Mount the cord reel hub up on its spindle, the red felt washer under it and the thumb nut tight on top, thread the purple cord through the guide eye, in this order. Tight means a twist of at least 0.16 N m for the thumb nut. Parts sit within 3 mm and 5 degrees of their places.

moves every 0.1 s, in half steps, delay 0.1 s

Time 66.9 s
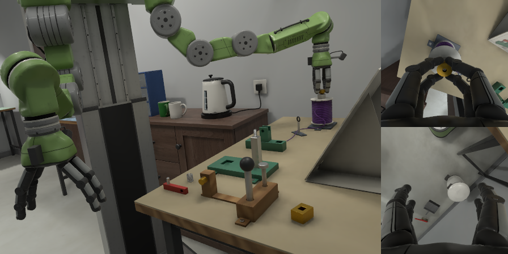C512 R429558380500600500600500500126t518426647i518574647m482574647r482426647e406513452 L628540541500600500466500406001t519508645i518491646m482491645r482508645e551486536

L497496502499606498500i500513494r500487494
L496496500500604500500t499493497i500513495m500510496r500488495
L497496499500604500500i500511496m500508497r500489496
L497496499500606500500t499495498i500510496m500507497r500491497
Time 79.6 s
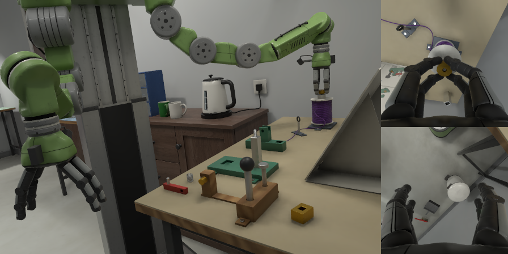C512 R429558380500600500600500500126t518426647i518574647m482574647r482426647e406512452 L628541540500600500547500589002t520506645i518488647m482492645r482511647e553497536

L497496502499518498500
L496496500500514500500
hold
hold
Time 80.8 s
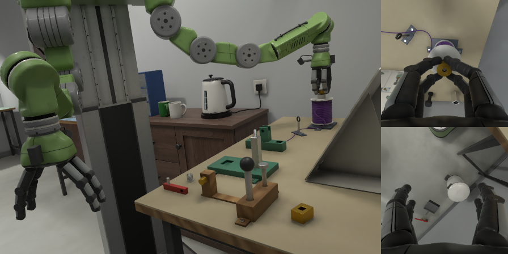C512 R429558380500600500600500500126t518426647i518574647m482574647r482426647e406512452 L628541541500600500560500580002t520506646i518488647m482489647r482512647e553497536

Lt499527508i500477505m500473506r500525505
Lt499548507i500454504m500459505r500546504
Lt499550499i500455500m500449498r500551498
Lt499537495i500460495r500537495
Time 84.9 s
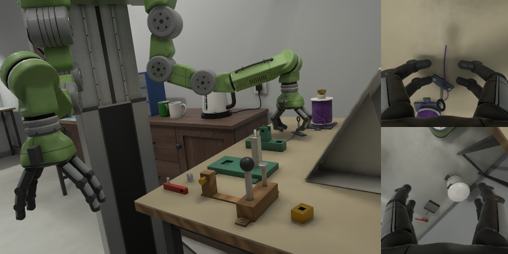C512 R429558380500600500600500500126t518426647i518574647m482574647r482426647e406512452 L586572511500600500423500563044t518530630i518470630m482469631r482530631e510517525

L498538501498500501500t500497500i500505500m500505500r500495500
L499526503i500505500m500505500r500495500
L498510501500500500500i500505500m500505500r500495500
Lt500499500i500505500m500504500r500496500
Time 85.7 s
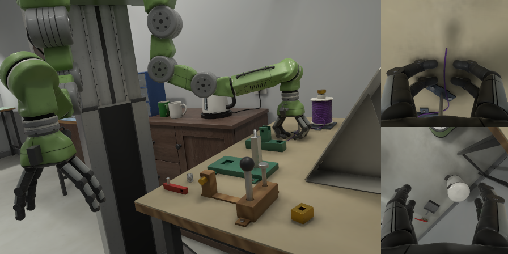C512 R429558380500600500600500500126t518426647i518574647m482574647r482426647e406512452 L586579511500600500423500563024t518521631i518481630m482481630r482519630e511519525

Lt500496500i500505500m500505500r500495500
Lt500496500i500505500m500505500r500495500
Lt500497500i500505500m500504500r500496500
Lt500497501i500504501m500504501r500496501
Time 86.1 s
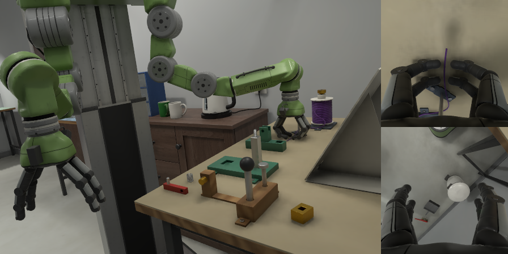C512 R429558380500600500600500500126t518426647i518574647m482574647r482426647e406512452 L586579511500600500423500563014t518517630i518487630m482486630r482514630e511519525

Lt500496501i500504501m500504501r500496501
Li500504501m500504501r500496501
Lt500496500i500505500m500505500r500495500
Lt500496500i500505500m500505500r500495500
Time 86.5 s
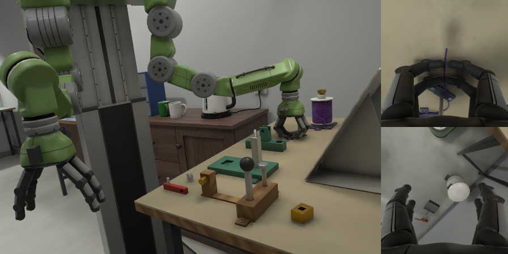C512 R429558380500600500600500500126t518426647i518574647m482574647r482426647e406512452 L586579511500600500423500563005t518512631i518491631m482490630r482510630e511519525

Lt500496500m500504500r500496500
Lt500496500i500505500m500505500r500495500
Lt500496500i500505500
Lt500495500m500501500r500499500
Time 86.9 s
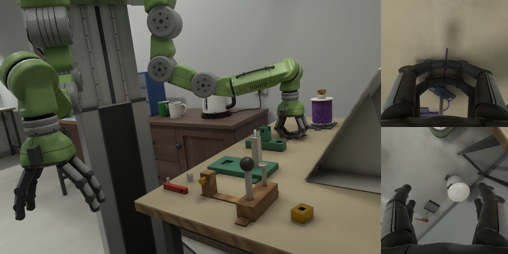C512 R429558380500600500600500500126t518426647i518574647m482574647r482426647e406512452 L586579511500600500423500563000t518508631i518495631m482493631r482507631e511519525

Lt500499499i500502499m500502499r500498499
L497500502t500496497i500506496m500506496r500494496
L497484502t500494496i500510494m500510494r500490494
L492462503498500501500t500492494i500512492m500513492r500488492
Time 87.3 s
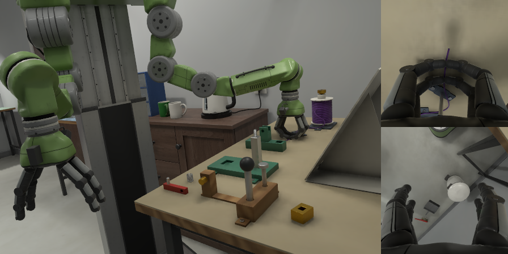C512 R429558380500600500600500500126t518426647i518574647m482574647r482426647e406512452 L586578511500600500423500563000t518508631i518496631m482493631r482507631e511519525

L486446504497498502500
L477438508495496503500
L469428510493496507500t500492495
L482430523493504507500
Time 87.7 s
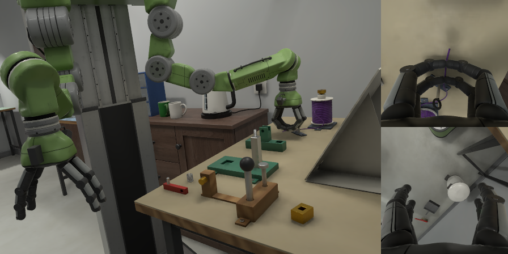C512 R429558380500600500600500500126t518426647i518574647m482574647r482426647e406512452 L583568512499600498422500562000t518508631i518496631m482494631r482507631e509515526

L510444541498518504500
L536460553503530498500
L553478557507538496500
L564492556507540493500
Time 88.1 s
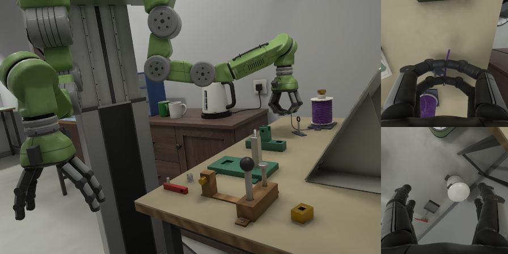C512 R429558380500600500600500500126t518426647i518574647m482574647r482426647e406512452 L585556520497600496430501571000t518508631i518496631m482494631r482507631e512509529

L569500553506540491500m500512493
L570510536505536492500
L567524512502530496500
L555530494501520497500
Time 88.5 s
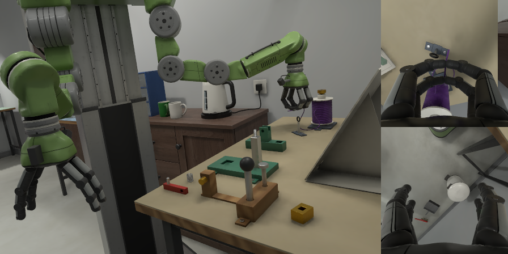C512 R429558380500600500600500500126t518426647i518574647m482574647r482426647e406512452 L600556530500600500454500589000t518508631i518496631m482494631r482507631e524509531

Re502498499 L536528482500508500500e533510493
L517520482
L504508488
L498498497
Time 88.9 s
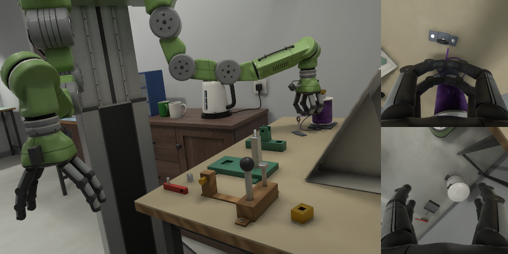C512 R429558380500600500600500500126t518426647i518574647m482574647r482426647e406512452 L609563528499600500462499592000t518508631i518496631m482494631r482507631e533510530

L496498500
hold
hold
hold
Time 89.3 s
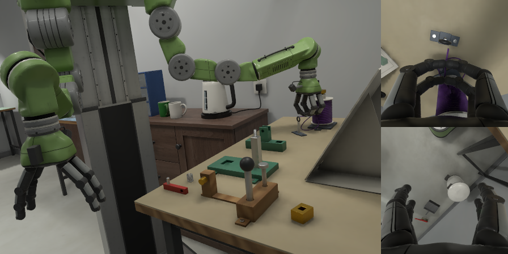C512 R429558380500600500600500500126t518426647i518574647m482574647r482426647e406512452 L609563527500600500462500592000t518508631i518496631m482494631r482507631e533510530

hold
hold
hold
L491502494
L484506486497500499500
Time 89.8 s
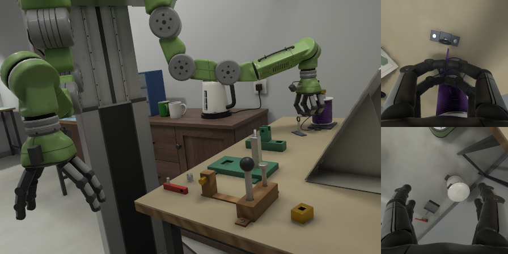C512 R429558380500600500600500500126t518426647i518574647m482574647r482426647e406512452 L609563527500600500462500592000t518508631i518496631m482494631r482507631e533510529

L479504485
L476500489
L484498494
L494498499
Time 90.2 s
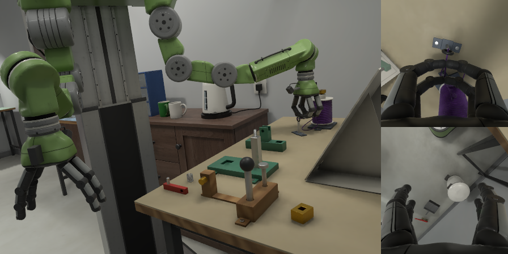C512 R429558380500600500600500500126t518426647i518574647m482574647r482426647e406512452 L605564524500600499462501592000t518508631i518496631m482494631r482507631e529512529

hold
hold
hold
Lt500511506i500498502
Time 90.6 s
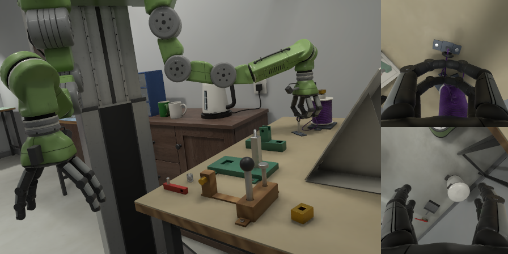C512 R429558380500600500600500500126t518426647i518574647m482574647r482426647e406512452 L605564524500600499462501592000t518508631i518496631m482494631r482507631e529512529

Li500495503
hold
Lt500509503i500494503
Lt500507502i500494503
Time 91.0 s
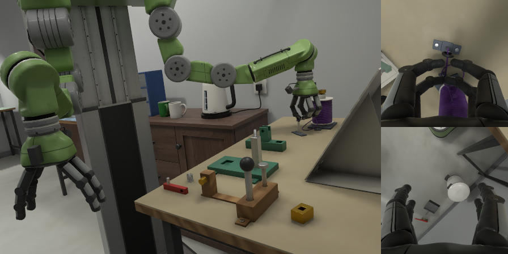C512 R429558380500600500600500500126t518426647i518574647m482574647r482426647e406512452 L605564524500600499462501592010t518518637i518492634m482494631r482507631e529512529

Li500494503
Li500494503
Li500494502
Li500494503
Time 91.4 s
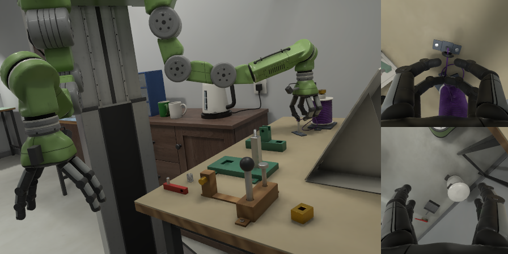C512 R429558380500600500600500500126t518426647i518574647m482574647r482426647e406512452 L605564524500600499462501592023t518525639i518486637m482494631r482507631e529512529

Li500494503
Li500494502
Li500495502
L496498500i500496502
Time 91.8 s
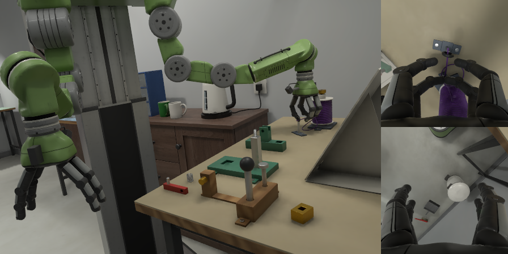C512 R429558380500600500600500500126t518426647i518574647m482574647r482426647e406512452 L605564524500600499462501592030t518525639i518479640m482494631r482507631e529512529

L487500499i500497502
L479504497503500501500t500499499i500497501
L473504496i500497501
L471504495i500497501
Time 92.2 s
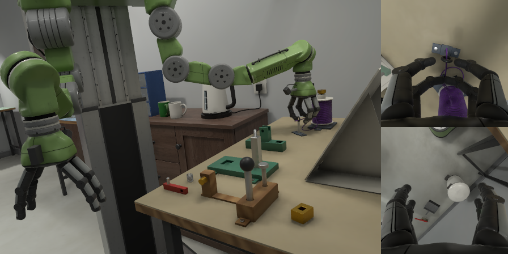C512 R429558380500600500600500500126t518426647i518574647m482574647r482426647e406512452 L602565524500600500462500592033t518524638i518475642m482494631r482507631e527513528

L473504496
L476506496i500498502
hold
L496500500
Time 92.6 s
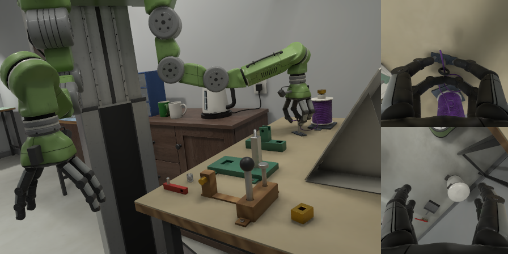C512 R429558380500600500600500500126t518426647i518574647m482574647r482426647e406512452 L597566522500600501462499592036t518524638i518472644m482494631r482507631e522515528

Li500498502
hold
Li500497501
Lt500488492i500490496m500501499r500499499
L497496499t500486492i500492493
L497496499499500498500t500488494
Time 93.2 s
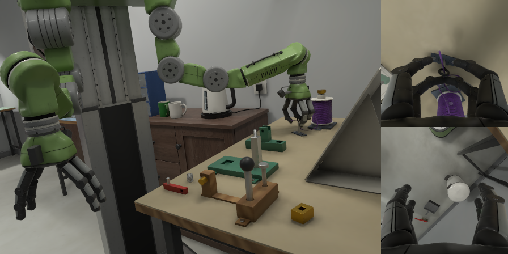C512 R429558380500600500600500500126t518426647i518574647m482574647r482426647e406512452 L597566522500600500462499592037t518521637i518468645m482494631r482507631e521515528

Li500500493
Lt500497500i500503493
Lt500498500i500504493r500499499
Lt500497500i500504494
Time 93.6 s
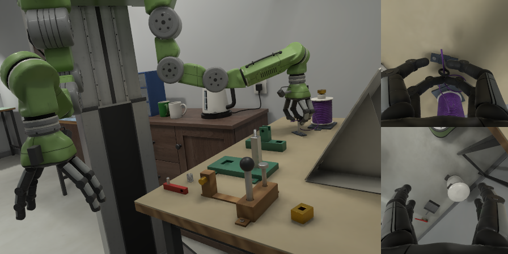C512 R429558380500600500600500500126t518426647i518574647m482574647r482426647e406512452 L597566522500600500462500592029t518509631i518465636m482493631r482507631e521515528

Li500504497
Lt500497500i500505498
Lt500497500i500504500
Li500505500
